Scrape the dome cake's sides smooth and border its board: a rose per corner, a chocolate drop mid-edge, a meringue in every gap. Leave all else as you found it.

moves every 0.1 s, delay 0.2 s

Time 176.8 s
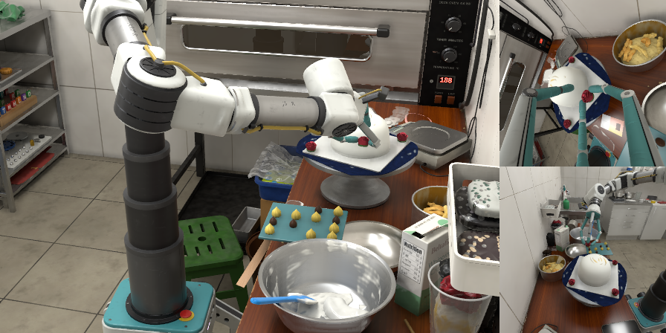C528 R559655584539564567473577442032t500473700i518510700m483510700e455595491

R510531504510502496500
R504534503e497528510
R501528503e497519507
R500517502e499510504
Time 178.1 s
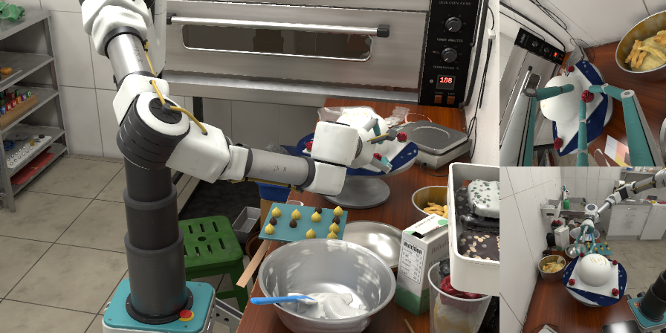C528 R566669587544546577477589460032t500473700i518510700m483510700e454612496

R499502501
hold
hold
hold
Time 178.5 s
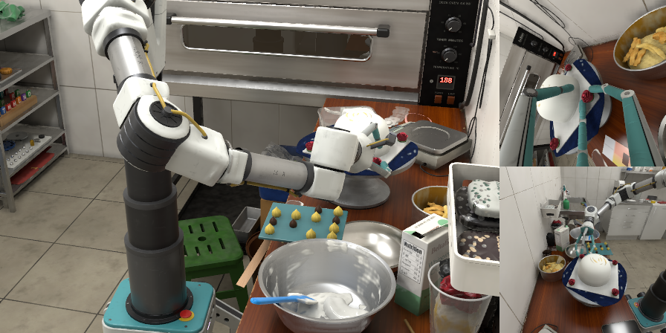C528 R566671587544546577477589460032t500473700i518510700m483510700e454614497

Ri497499499m503500499
Ri499500500m501500500
Ri501500500m499500500
Rt500498500i501501500m499501500
Rt500497500i502501500m498501500
Rt500497500i502502500m498502500
R500497502t500498500i504503500m496503500
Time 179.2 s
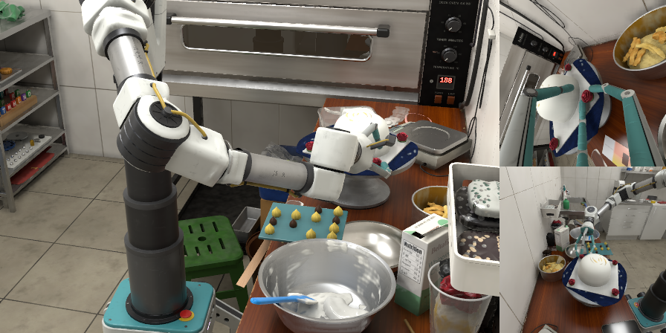C528 R566671587544546577477589460034t500472700i519511700m482510700e454614497

R499495502t500501500i504503500m495503500
R499490502t500502500i503502499m496502499
R499485501t500503500m498501499
R499478501i500500499m500500499
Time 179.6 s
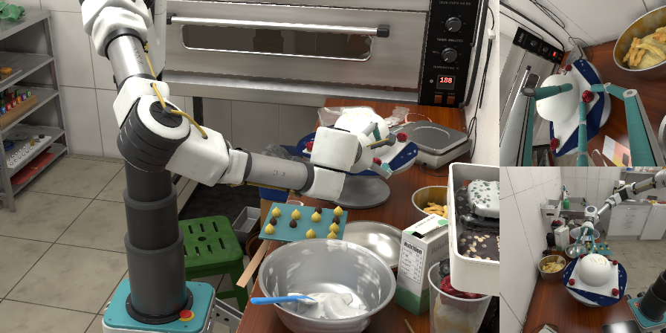C528 R566671587544546577477589460042t500469700i523513700m478513700e454614497

R499473501
R499472501
R499475501
R499483502
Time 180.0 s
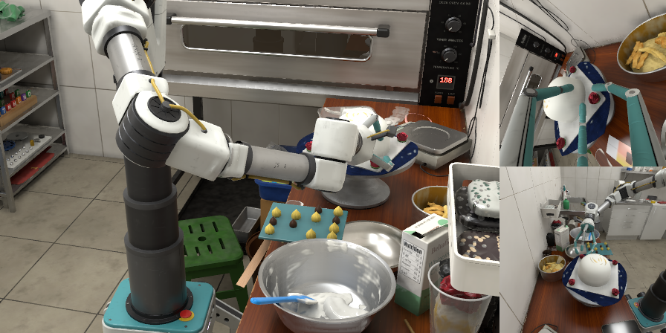C528 R566665587544546577477589460042t500472700i524514699m476513699e454610495

hold
hold
hold
hold
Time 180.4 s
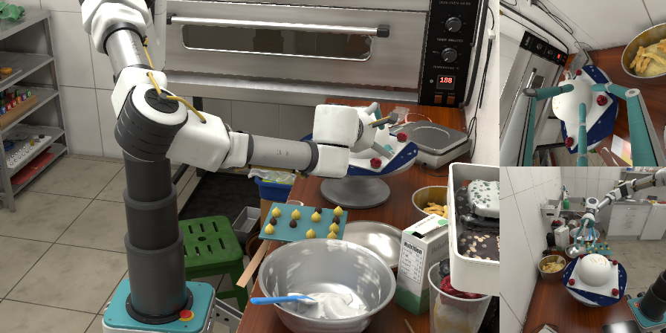C528 R566659587544546577477589460042t500472700i524514699m476513699e454607494

R495498499497499502500t500506500i496497500m504498500
R490498496492499504500
R483497492487500507500t500506500m504498500
R479497490483500509500t500505500i496498500m504498500
R477498487481500511500i496498500m504498500
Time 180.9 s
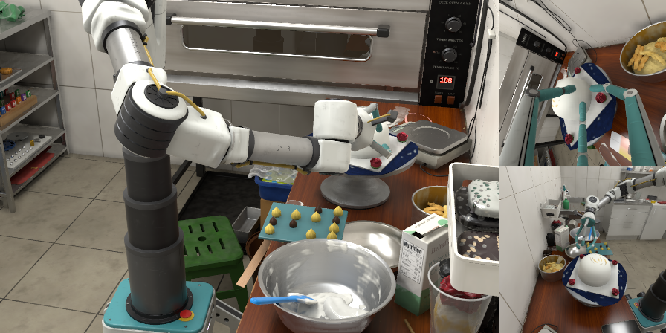C528 R564659586542550575475586456033t500478700i520511699m480512699e454605494

R476499487480500512500i499499500m501499500
R477500486480500512500t500504499i496498499m504498499e507468496
R477499487480500512500t500500499i499499500m501499500
R477499487480500512500t500499500
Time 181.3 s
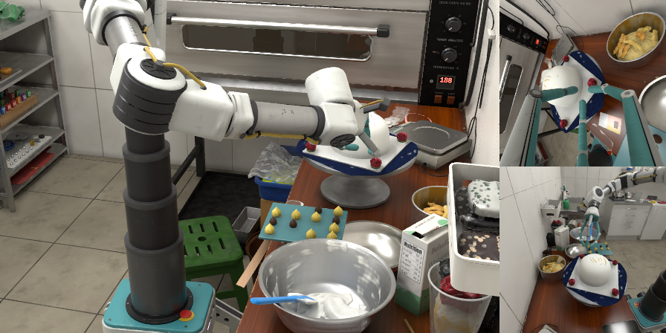C528 R556660581536569563466572440025t500482700i517510699m483510699e455594491

R477499487480500512500
R477500488479500512500
R477500488479500512500
R477500489479499512500
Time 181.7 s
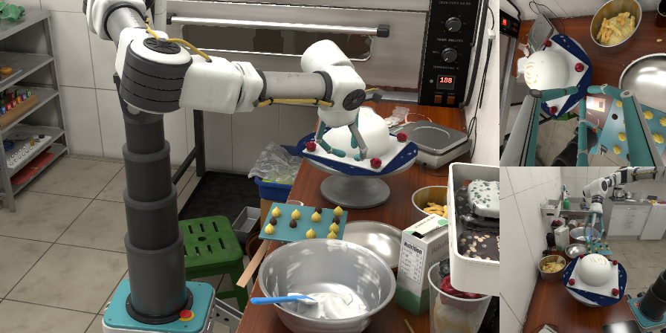C528 R548661575526585545458552426023t500482700i516509699m484509699e458586490

R477500488480499511500
R477501489480500511500
R477505489480500511500
R479513490481500511500
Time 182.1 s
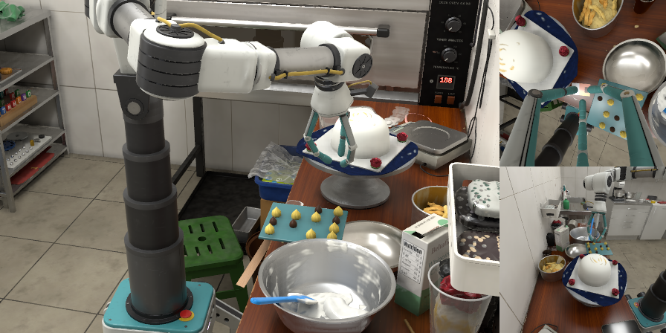C528 R540663569514596525453528416023t500482700i516509699m484509699e464581492

R482522491484500510500
R486534493488500507500
R491541496492500504500e513510508
R494541499496500502500
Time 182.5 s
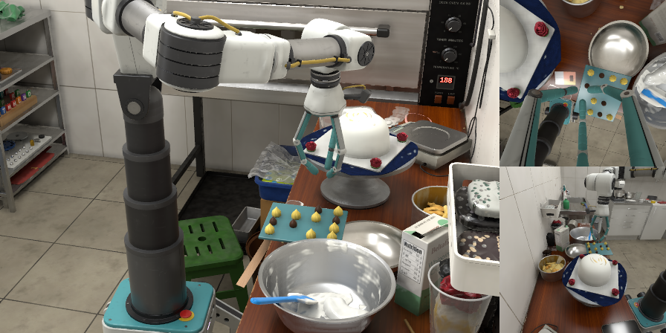C528 R533668564503600505451506413023t500482700i516509699m484509699e471579496

R498534500
R498521501
R499511501
hold
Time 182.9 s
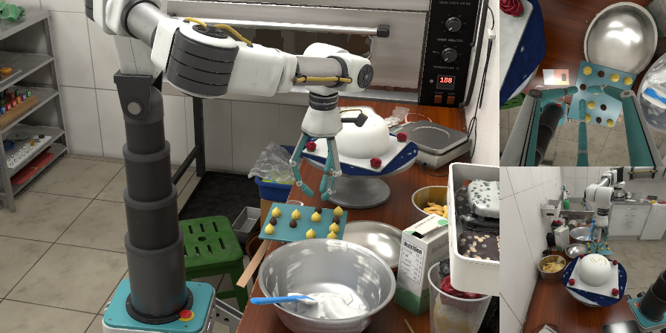C528 R531681563500600500451500413023t500482700i516509699m484509699e475583498

hold
hold
R499504501
R499509501
R499514501
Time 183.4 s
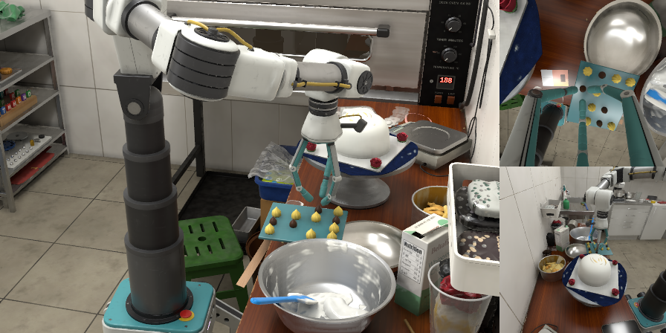C528 R531683563500600500451500413023t500482700i516509699m484509699e476584499

R499515501
R499512501
R499509501
hold
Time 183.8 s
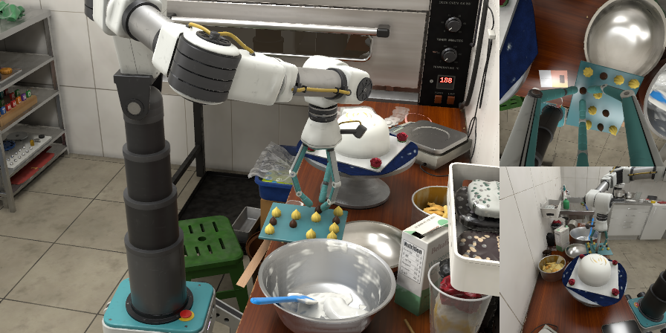C528 R531687563500600500451500413023t500482700i516509699m484509699e476586499

hold
hold
hold
Rt500505500i496498500m504498500
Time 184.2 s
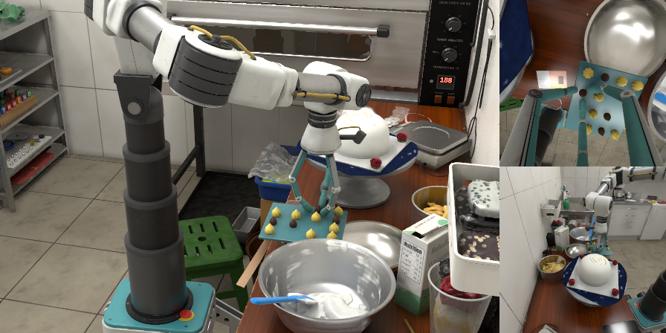C528 R531689563500600500451500413023t500482700i516509699m484509699e476587499

hold
Rt500505500i496498500
Rt500505500i496498500m504498500
Rt500505500i496498500
Rt500501500i499500500m501500500
Rt500503498i495497498m504497498
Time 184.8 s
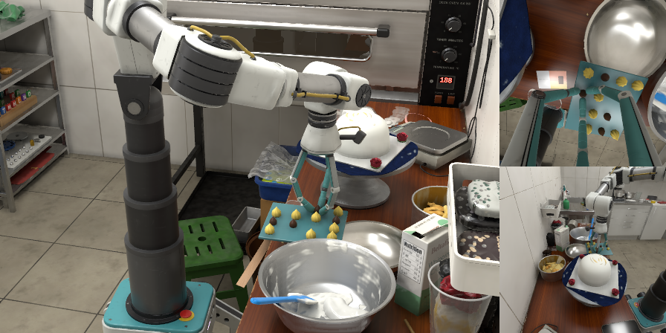C528 R531689563500600500451500413013t500488700i512507700m488507699e476587499

hold
Ri496497498
hold
hold
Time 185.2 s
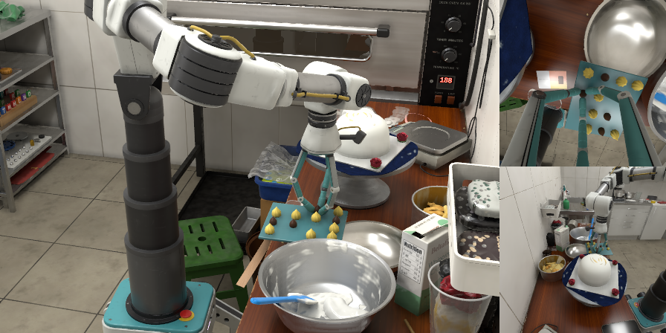C528 R531689563500600500451500413012t500488699i511507699m488506699e476587499

Rm504498499
R500498502
R500497502
R500489502
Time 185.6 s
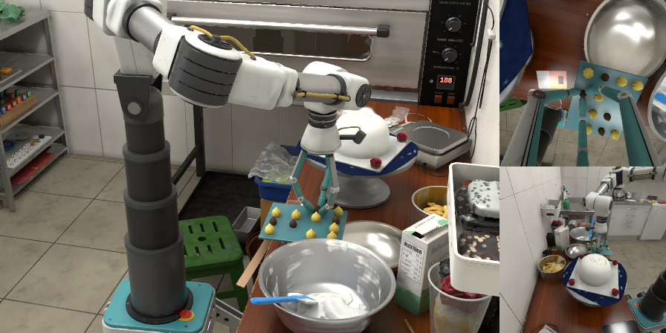C528 R531689563500600500451500413012t500488699i511507699m488506699e476587499

R499477501
R500461503
R502445506
R505434512
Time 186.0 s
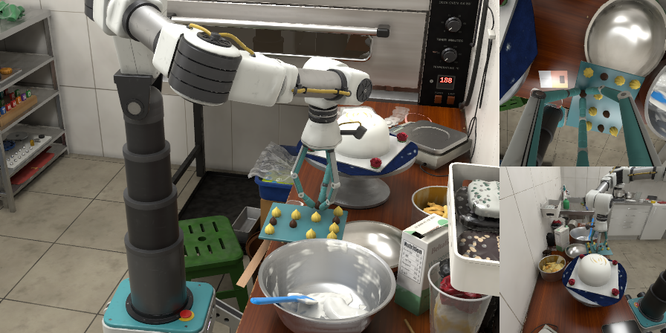C528 R532685563500600500451500413012t500488699i511507699m488507699e476586499

R509430519499500501500e512473506
R513432528e523471514
R519437536498499502500e534472523
R524446545497499502500
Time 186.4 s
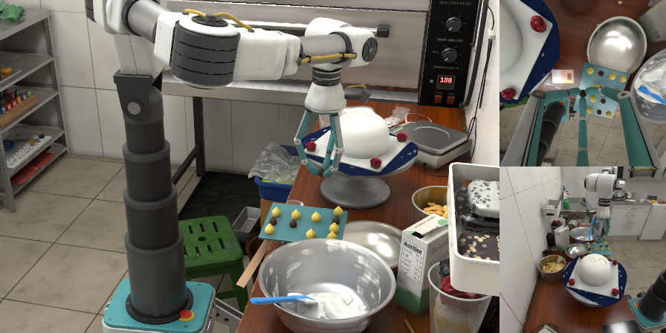C528 R534665566500600500451500413012t500488699i511507699m488507699e477579499

R529455553497499502500
R532467559497500502500
R534477563497500501500
R535484565497500501500
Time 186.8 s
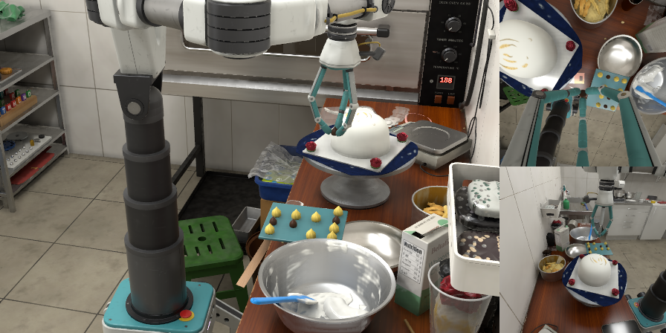C528 R542648581498600497452496412012t500488699i511507699m488507699e490571509

R535490567497500501500
R535495567497500501500
R536497567497500501500
R536499567497500501500
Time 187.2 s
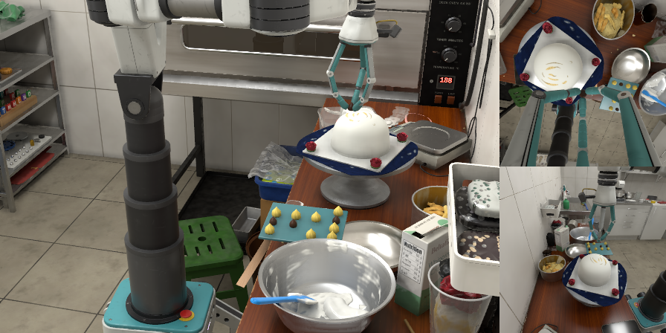C528 R553643601496600493452492413012t500488699i511507699m488507699e506568529

R536500567497500501500
R533509563
R529522555498499500500
R521539540498499500500
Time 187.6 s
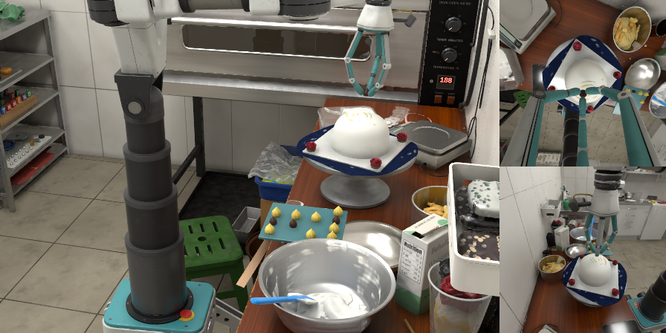C528 R565643623493599490452488413012t500488699i511507699m488507699e518568554

R512554523
R504560509
R499557500
R497546498
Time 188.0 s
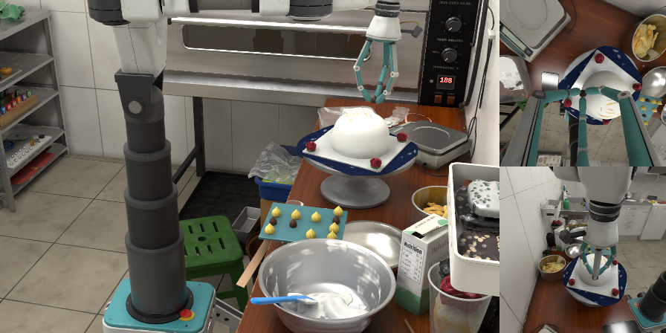C528 R572656636492599488453485413012t500488699i511507699m488507699e521574575

R497535498
R498522499
hold
hold
